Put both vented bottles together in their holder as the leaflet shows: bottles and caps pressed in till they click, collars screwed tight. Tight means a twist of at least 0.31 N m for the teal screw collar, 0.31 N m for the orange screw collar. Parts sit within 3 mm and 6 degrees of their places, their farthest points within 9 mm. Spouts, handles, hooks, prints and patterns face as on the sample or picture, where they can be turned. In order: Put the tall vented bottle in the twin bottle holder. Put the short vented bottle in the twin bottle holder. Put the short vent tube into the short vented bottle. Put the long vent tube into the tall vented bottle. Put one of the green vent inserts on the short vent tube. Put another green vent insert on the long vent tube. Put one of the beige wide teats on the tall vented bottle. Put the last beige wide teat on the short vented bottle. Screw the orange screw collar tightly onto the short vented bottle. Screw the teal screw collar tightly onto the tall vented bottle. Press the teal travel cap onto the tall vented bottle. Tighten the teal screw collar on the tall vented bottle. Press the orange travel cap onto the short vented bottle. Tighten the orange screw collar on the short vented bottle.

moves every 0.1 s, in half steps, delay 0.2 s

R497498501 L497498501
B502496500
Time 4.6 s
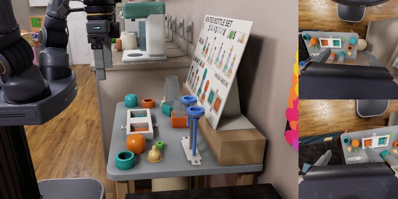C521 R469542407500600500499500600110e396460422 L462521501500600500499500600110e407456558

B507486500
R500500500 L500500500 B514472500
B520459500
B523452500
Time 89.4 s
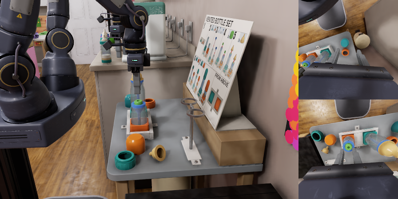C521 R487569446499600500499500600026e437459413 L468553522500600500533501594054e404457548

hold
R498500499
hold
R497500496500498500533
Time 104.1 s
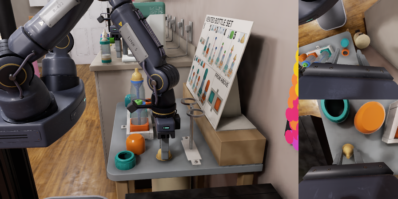C521 R506604409500600500493500600032e467484433 L468553522500600500533501594054e403457548

R473410545e429448538
R467416557499500502508
R461424568
R458430575500500500508
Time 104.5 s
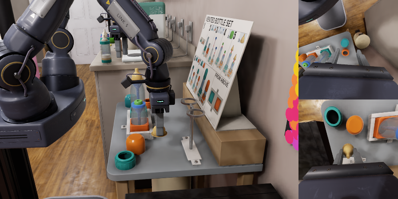C521 R502588416500600500493500600031e455474438 L468553522500600500533501594054e403457548

R455440576502500501500
R454444578501500503508
R456454574e430484532
R461466570e440492530
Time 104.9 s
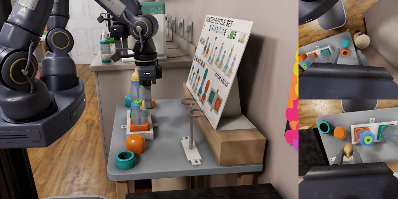C521 R494573432500600500493500600029e437465446 L468553522500600500533501594054e404457548

R472488551e464498522
R483506529
R492512512
hold
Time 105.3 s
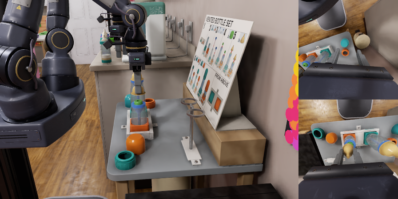C521 R487568445499600500493500600029e425463452 L468553523500600499533501594054e404457548

hold
R498498499501498498508
hold
R498498499500500500500
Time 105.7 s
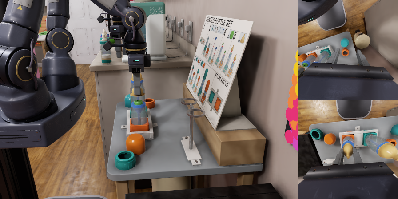C521 R487569446499600500493500600028e425463453 L468553522500600499533501594054e404457548

hold
R498500499500500500508
R498502499500500500510
R499512497500500500505
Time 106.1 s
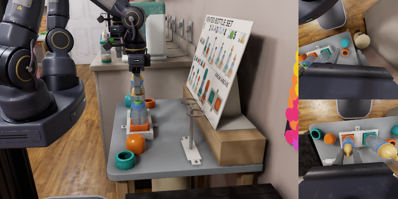C521 R487569446499600500493500600027e425463452 L468553523500600499533501594054e404457548

R499522497
R499524497
R498518499
R498510499
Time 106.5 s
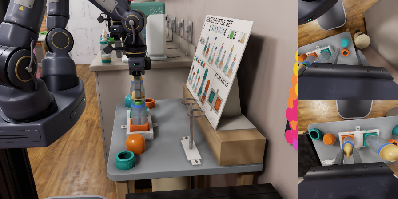C521 R487573446499600500493500600032e427464453 L468553523500600499533501594054e404457548

R498504499
R498502499500496500500
R498502499500492500497
R498504499500488500509
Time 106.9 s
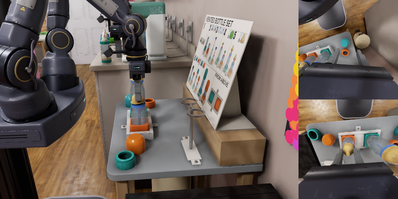C521 R487574446499600500492500600032e428465453 L468553523500600499533501594054e404457548

R498504499500486500500
R497506496500486500500
R497508496500488500500
R498508499500492500500
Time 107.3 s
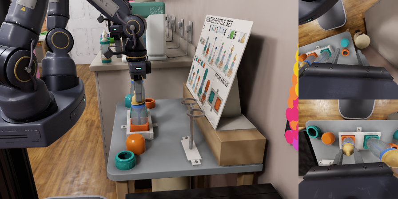C521 R487575446499600499484500599032e429465453 L468553523500600499533501594054e404457548

R498510499
R496508498
R496508498
hold
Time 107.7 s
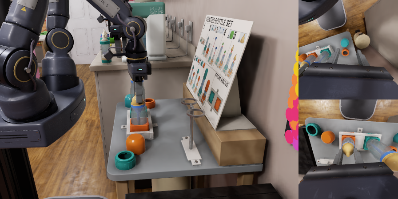C521 R487576446499600499479500598033e430465452 L468553523500600499533501594054e404457548

R496508498
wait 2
R498504499
R498502499
R500500500
hold
R501500498
R499500497501500498523
hold
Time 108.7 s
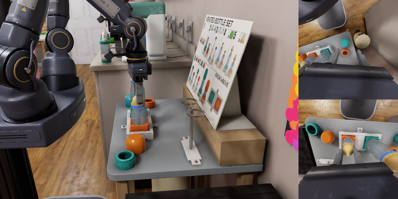C521 R487576446499600499479500598032e430465452 L468553522500600499533501594054e404457548

hold
R498500499
hold
hold
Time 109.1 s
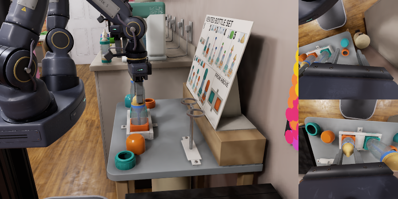C521 R487576446499600500479500598032e430465452 L468553523500600499533501594054e404457548

hold
hold
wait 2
R499480497 L507514495500498500518
R497460496e479490494 L519532489500494500500
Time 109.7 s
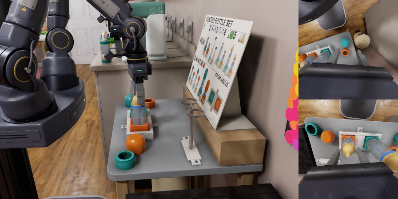C521 R487577446500600500479500598055e430465452 L468553522500600499533501594054e404457548

R494442486e466482483 L534556481500490500500
R488434471e461476471 L546576476500484500500
R478442442e462470454 L552586472500478500500
R468458417e467470441 L555588471501476498500
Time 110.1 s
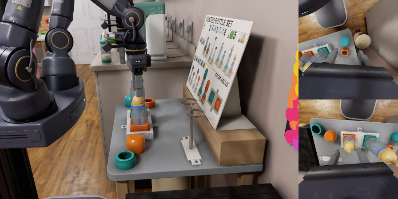C521 R487568444500600500479500598055e426462450 L473562520499600499528501596072e413460552

R463474401e472474435 L555588470501474498500
R462484398e474480436 L555586470501474498500
R461486395e474482436 L555588471501478498500
R461484395e471484434 L548584475501482498500
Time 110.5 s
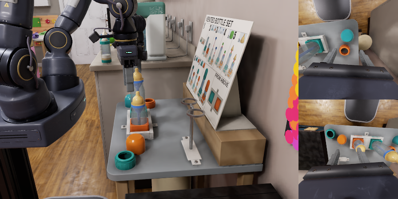C521 R480560427500600500479500598055e418456438 L485581514499600500510501599072e438470555

R462480398e469488437 L533566483499488497500
R463476405e465492444 L520548492
R469478424e472496462 L508524497
R479484449
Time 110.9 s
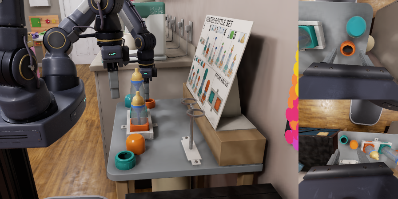C521 R472556406500600500479499598055e411453424 L493597510499600500499500600072e456482551

R490490475 L500498500500498500500
R496496491
L498500499500500500500
hold
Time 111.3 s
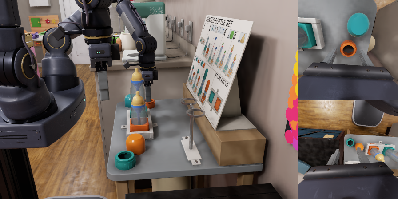C521 R469553397500600500479500598055e407452418 L494599509500600499498501600072e459484551

L497502501
L497516501
L498534499500500500476
L498538499
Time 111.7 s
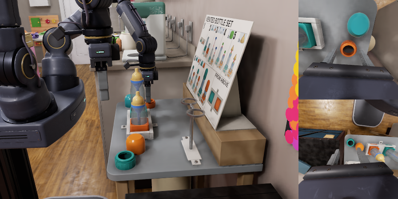C521 R469553397500600500479500598055e407452418 L494600509500600499499501600072e459484550

L498530499
L498516499
hold
hold
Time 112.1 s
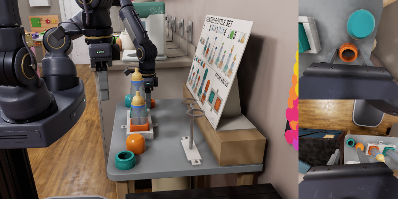C521 R469553397500600500479500598055e407452418 L494607509499600499499501600064e463488549

L500500500500500500490
L500500500500500500490
hold
hold
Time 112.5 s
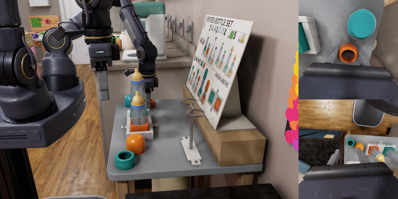C521 R469553397500600500479500598055e407452418 L494607509499600499499501600058e463488549

L502480496
L507460490501496498500
L522438469501490498500
L537428449500482500500
L546424431499470502500
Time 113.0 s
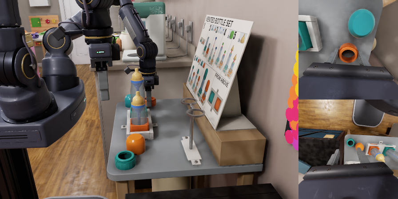C521 R469553397500600500479500598055e407452418 L495603508500600500498500600058e462486549

L544430421500462500500
L536436415500454500500e513490446
L530436410500444500500e512490441
L515436407500436500500e505486436
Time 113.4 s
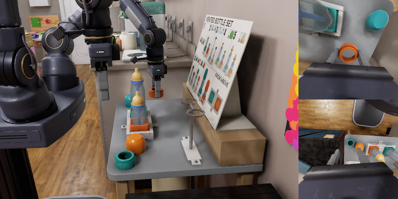C521 R469553397500600500479500598055e407452418 L504589495500600500478500598058e462482541

L500438406500434500500
R497498501 L484440402500430500500
L469444406500430500500
L452450409498436499500
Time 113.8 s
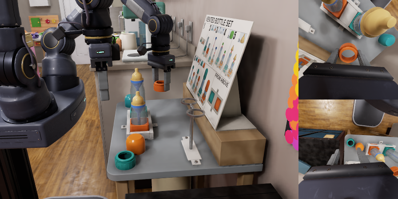C521 R469553397500600500479500598055e407452418 L508575475500600500438500579058e463479527

L440456414498442499500
L432470426500452500500
L428484435500464500500e478484460
L444506456500478500500
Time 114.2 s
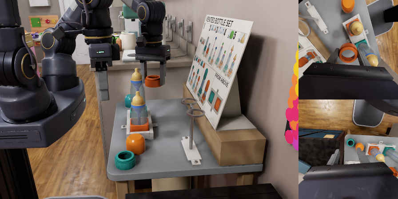C521 R469553397500600500479500598055e407452418 L499565456500600499410500543058e457473514

L469518478500488500500
L487516491
L495506497
hold
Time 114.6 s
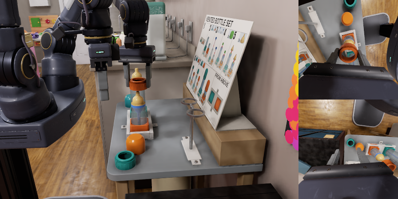C521 R469553397500600500479500598055e407452418 L487565446500600500403500525058e454471508

hold
hold
L498520504
L498542504
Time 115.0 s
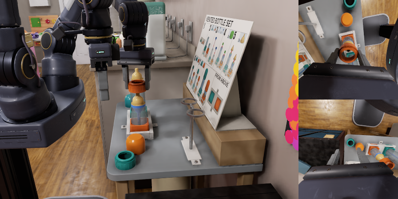C521 R469553397500600500479500598055e407452418 L487566446500600500403500524058e454471507

L498548504
L499540502
L497526501
L497516501
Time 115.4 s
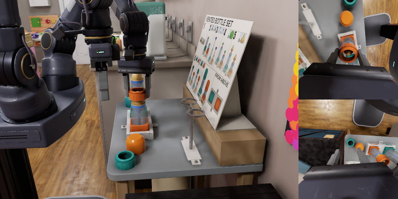C521 R469553397500600500479500598055e407452418 L487574446500600500403500524058e456473505

L497508501
L497506501
L497508501
L499508502
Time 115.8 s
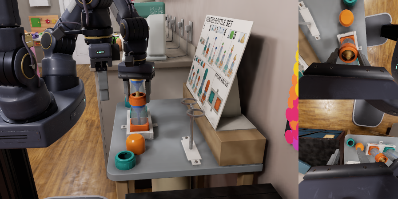C521 R469553397500600500479500598055e407452418 L487578446500600500403500524058e457474504

hold
hold
hold
L498502499500468500500
L498504499500436500500e492496485
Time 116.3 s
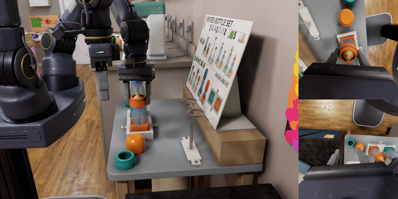C521 R469553397500600500479500598055e407452418 L487579446500600500403500524058e458475503

L497504501500416500500
L499504502500414500500e467482459
L499504502500436500500e464484455
L499504502501466498500
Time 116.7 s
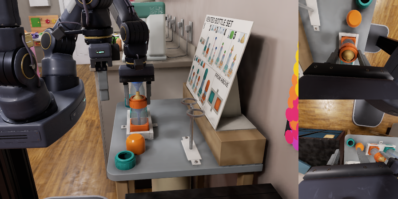C521 R469553397500600500479500598055e407452418 L487580446500600500401500487058e456474501

L499506502500486500500e490498484
L499506502
L498504504500500500500
hold
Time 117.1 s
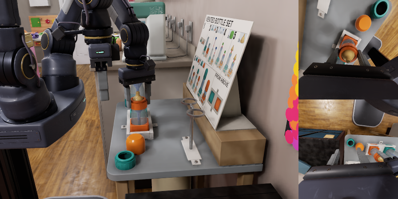C521 R469553397500600500479500598055e407452418 L487581446500600500410500456058e451472494

hold
hold
L497502501500546500508e498500495
L497502501500592500500
